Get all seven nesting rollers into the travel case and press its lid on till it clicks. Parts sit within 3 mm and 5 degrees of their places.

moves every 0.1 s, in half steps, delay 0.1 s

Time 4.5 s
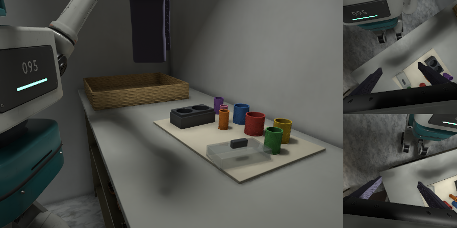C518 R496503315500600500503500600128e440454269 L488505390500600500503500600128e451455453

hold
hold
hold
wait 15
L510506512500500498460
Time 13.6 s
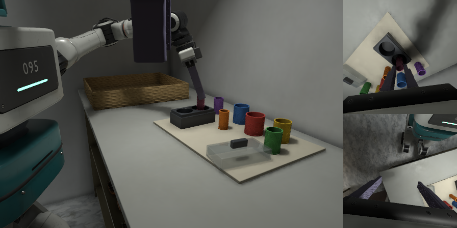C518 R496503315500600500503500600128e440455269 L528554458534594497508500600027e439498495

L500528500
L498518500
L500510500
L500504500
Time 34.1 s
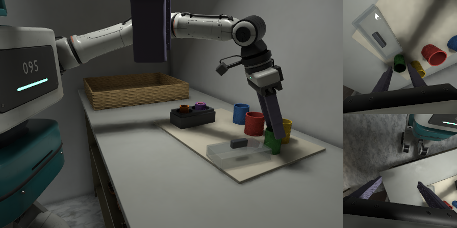C518 R496503315500600500503500600128e440454269 L569560397534594498507500600053e484493442

hold
hold
hold
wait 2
L500484500500500500495
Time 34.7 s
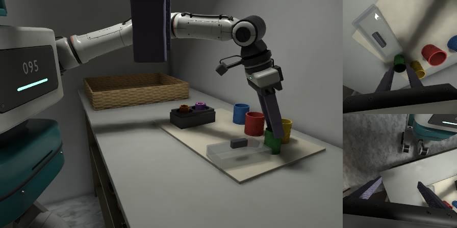C518 R496503315500600500503500600128e440454269 L569560397534594498507500600042e484493442

L498464502
L490440508e488468504
L482426518e480460516
L462428534e470460542
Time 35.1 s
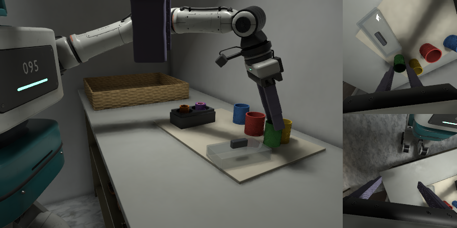C518 R496503315500600500503500600128e440454269 L568553398535594498507500600042e483489442

L444446550e460466568
L434466562e449474582
L428482568e445484584
L426496570e441494584
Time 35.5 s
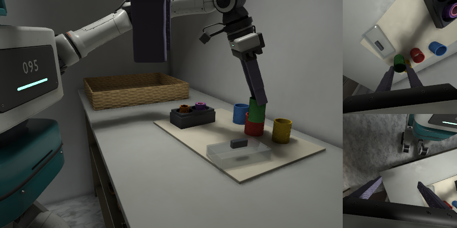C518 R496503315500600500503500600128e440454269 L557541408535594498507500600042e475482456

L426500570e439502580
L426502570e438510576
L426502568e436516572
L424502568e432520568
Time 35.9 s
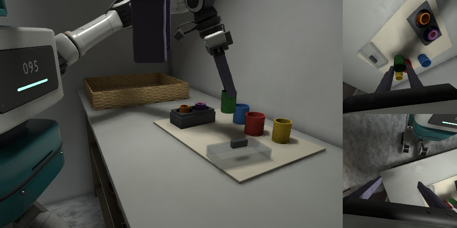C518 R496503315500600500503500600128e440455269 L542540423535594498507500600042e461482474

L426502570e430526564
L426502570e428534558
L428502568
L436504560
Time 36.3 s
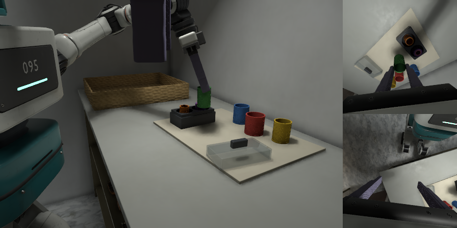C518 R496503315500600500503500600128e440454269 L526540438535594497507500600042e446488489

L448506550
L464510534500500502500
L478512520
L490508508
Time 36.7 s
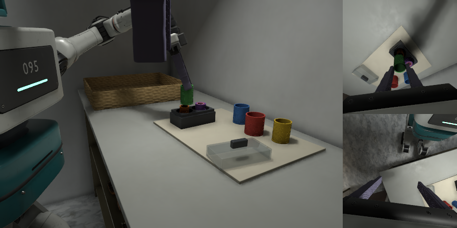C518 R496503315500600500503500600128e440455269 L514541449535594497507500600042e434497497

L498504504
hold
hold
hold
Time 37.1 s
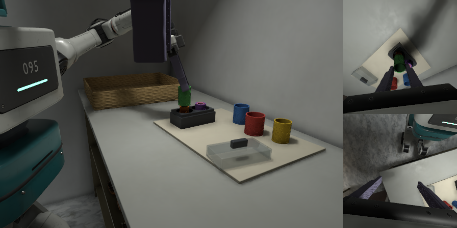C518 R496503315500600500503500600128e440455269 L513543450534594497507500600042e433498497

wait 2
L500502500
L500506500
L500512500
L500520500
L500532500
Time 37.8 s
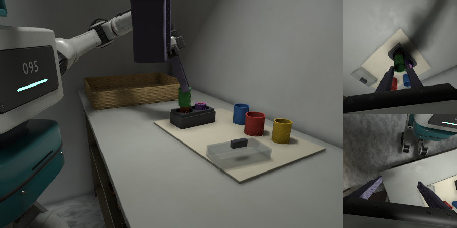C518 R496503315500600500503500600128e440455269 L513544450534594497507500600042e433499498

L500540500
L500546502
L500548500
L500540500
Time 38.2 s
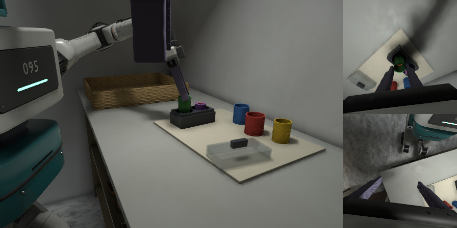C518 R496503315500600500503500600128e440455269 L513552451534594497507500600042e432502498

L500528500
L500516500
L500510500
hold
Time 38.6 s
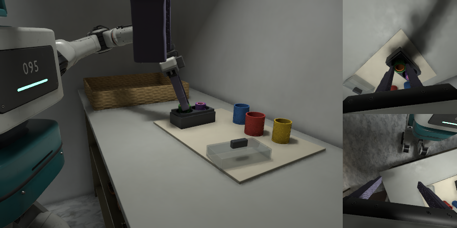C518 R496503315500600500503500600128e440455269 L513559451534594497507500600042e432504499

hold
hold
L500500500500500500516
hold
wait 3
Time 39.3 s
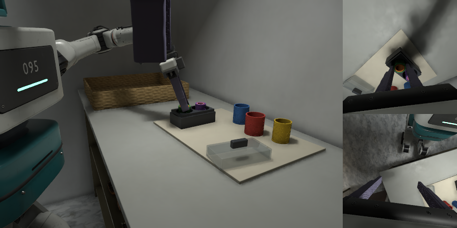C518 R496503315500600500503500600128e440455269 L513560450534594497507500600045e432504499

hold
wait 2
L500482500e500488498
L506466498
L532464484500500498500
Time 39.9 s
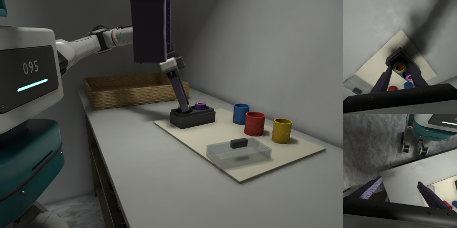C518 R496503315500600500503500600128e440455269 L513558450534594497507500600058e432504499

L560472466500500496500
L580484457500500496500
L588494453500500494500e574454454
L592498451500500494500e574458448
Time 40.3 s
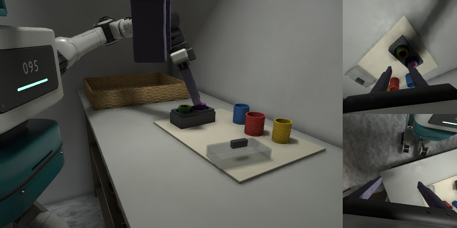C518 R496503315500600500503500600128e440454269 L524552444536593497507500600058e442495493

L594498451500500492500
L594500451
L592500451498500494500
L592500451498500492500
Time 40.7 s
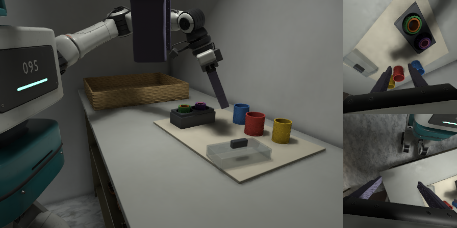C518 R496503315500600500503500600128e440454269 L544552433539592497507500600058e458488481

L594500451500500492500e562496430
L594500453500500492500e560500426
L592498453500502492500e556510424
L582502459500500492500
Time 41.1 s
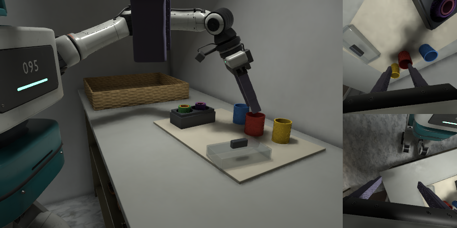C518 R496503315500600500503500600128e440454269 L564552422543590497507500600058e472488465

L568506464500500494500
L546510478
L526514490
L510510498
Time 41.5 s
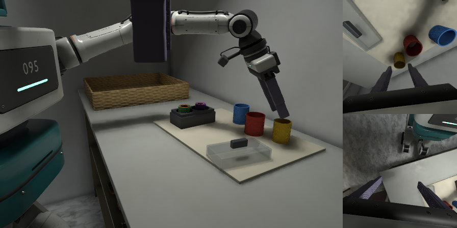C518 R496503315500600500503500600128e440455269 L579553413546589496508500600058e481492451

L502504500500500498500
hold
hold
hold
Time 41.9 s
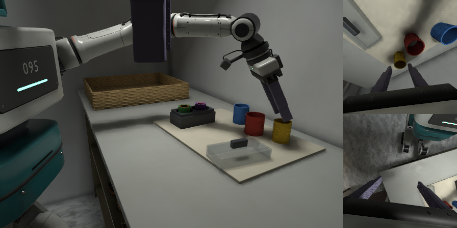C518 R496503315500600500503500600128e440455269 L580554413546588496508500600058e482493450

hold
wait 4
L508500502
L514502502
L510506500
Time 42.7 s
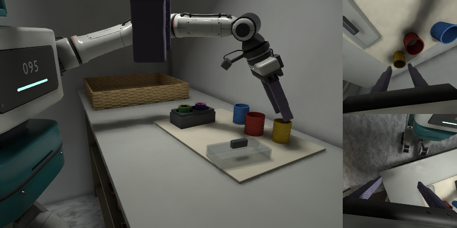C518 R496503315500600500503500600128e440455269 L581554413547588496507500600058e482493450

L504508500
L502514500
L502522500
L500524500
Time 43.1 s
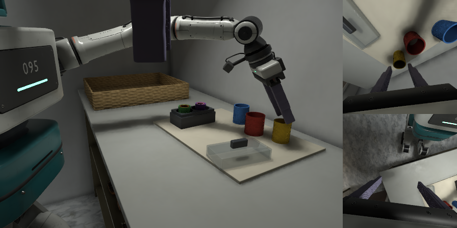C518 R496503315500600500503500600128e440455269 L582557413547588496508500600058e483495449

L500518500
L500510500
hold
hold
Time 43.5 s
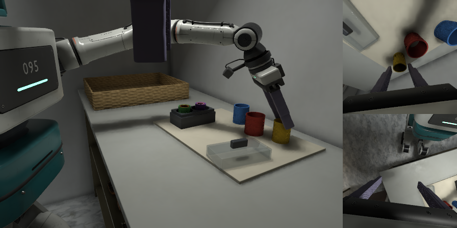C518 R496503315500600500503500600128e440455269 L582560413547588496508500600058e483497449

hold
L500500500500500500487
hold
hold
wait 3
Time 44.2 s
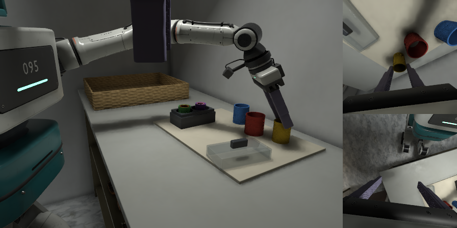C518 R496503315500600500503500600128e440455269 L582560413547588496508500600047e483497449

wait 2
L500482500500500500495
L498462502e494478498
L488436508500498500500e486464506
L476422520500496500500e478458520
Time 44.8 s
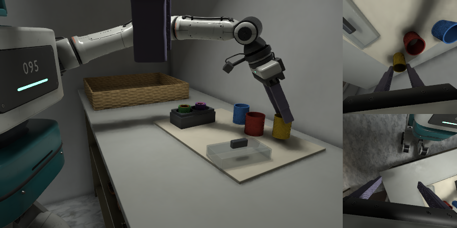C518 R496503315500600500503500600128e440454269 L581553414547588497507500600047e482492450

L456430536500494500500e464458546
L436448552500494500500e450464570
L424470562500496502500e439476582
L420486565500496502500e435486582
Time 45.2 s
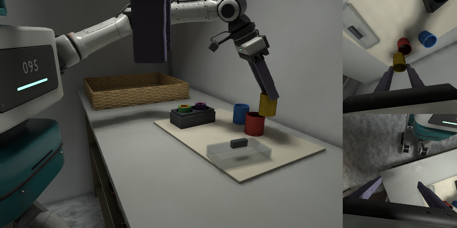C518 R496503315500600500503500600128e440454269 L569540424548588499503500600047e472485464

L418496565500494502500e434496578
L418500567500494502500e430506576
L418502567500494502500e428512570
L418502567e426518566
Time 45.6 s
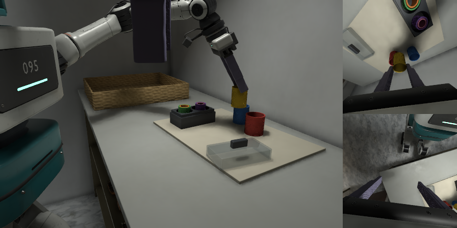C518 R496503315500600500503500600128e440454269 L553540437548588500500500600047e461485477

L420502565500496502500
L420502565500494502500
L428504560500494502500
L440506550500496502500
